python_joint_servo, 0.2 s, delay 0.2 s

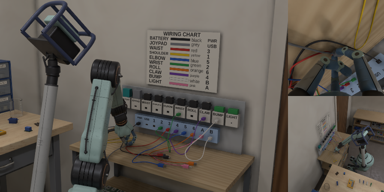R joints -24 -1 121 -33 23 43, 463 158 19, 47 6 -88, 87 11 48, 18, tips 0 28 101, 11 1 143, -12 2 144. Torso joints 48. Base. Camera -942 -800 652, 83 51 -22, 53 -85 1
arm.servo_j([-0.422, -0.025, 2.117, -0.585, 0.404, 0.751])
arm.gripper.move(0.018)
arm.move_thumb(0.000, 0.028, 0.101)
arm.move_index(0.011, 0.001, 0.143)
arm.move_middle(-0.012, 0.002, 0.144)
torso.move(0.048)
base.move(0.000, 0.000, 0.000)

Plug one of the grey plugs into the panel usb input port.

arm.servo_j([-0.434, -0.125, 2.077, -0.429, 0.511, 0.558])
arm.gripper.move(0.004)
arm.move_index(-0.008, 0.001, 0.133)
arm.move_middle(0.007, 0.000, 0.133)
